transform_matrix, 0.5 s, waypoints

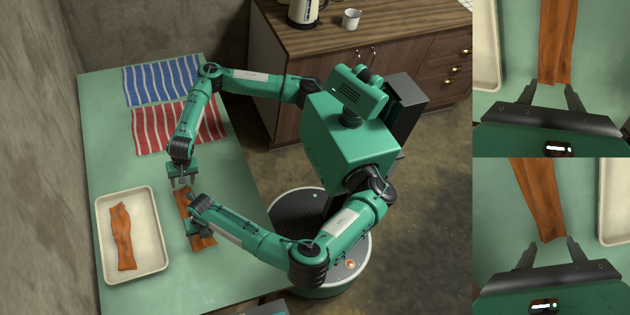R 637 -109 870, 6 2 -100, 100 -2 6, 62. L 628 127 872, 5 -5 -100, -100 2 -5, 58. Base. Camera 721 729 2139, -20 -56 -80, -95 31 2
right matrix: 0.019 0.998 0.060 0.637 1.000 -0.021 0.022 -0.109 0.023 0.060 -0.998 0.870; gripper: 0.062
left matrix: -0.021 -0.999 0.050 0.628 -0.999 0.018 -0.047 0.127 0.046 -0.051 -0.998 0.872; gripper: 0.058
base: 0.000 0.000 0.000

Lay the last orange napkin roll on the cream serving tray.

right matrix: 0.021 1.000 0.003 0.639 0.999 -0.021 0.025 -0.109 0.025 0.003 -1.000 0.872
left matrix: -0.018 -1.000 -0.012 0.629 -0.999 0.018 -0.051 0.127 0.051 0.011 -0.999 0.873
